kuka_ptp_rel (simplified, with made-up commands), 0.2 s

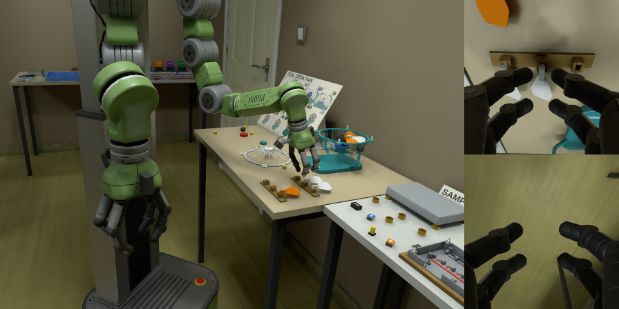R joints 50 -7 53 68 117 152 -3, 352 -520 154, 0 0 -100, 34 94 0, 35, tips 19 -26 146, 18 25 147, -18 25 147, -18 -25 146. L joints -16 3 15 90 123 121 106, 517 144 71, 22 22 -95, -70 71 0, 17, tips 18 16 147, 18 -17 147, -18 -16 147, -18 16 147. Torso joints 764. Base. Camera 699 -940 516, -36 86 -36, 92 40 5

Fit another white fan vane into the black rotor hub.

L: PTP_REL {A1 0.56, A2 0.60, A3 -0.55, A4 -0.71, A5 0.80, A6 -1.19, A7 0.34}
L: GRIP(16.5)
L: SET_thumb({thumb_x 0.0, thumb_y -1.0, thumb_z -0.5})
L: SET_index({index_x 0.0, index_y 1.5, index_z -0.5})
L: SET_middle({middle_x 0.0, middle_y 1.5, middle_z -0.5})
L: SET_ring({ring_x 0.0, ring_y -2.1, ring_z -0.5})
